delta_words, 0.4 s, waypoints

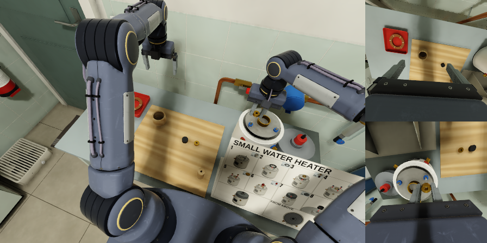R 283 552 414, 0 100 0, -93 0 37, 25. L -90 500 607, 0 100 0, 96 0 -27, 110. Base. Head 20 56. Camera 812, 0 83 56, 100 0 0

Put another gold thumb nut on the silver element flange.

R left 1 down 26 near 2 close 14 L right 0 B500500500 E499500
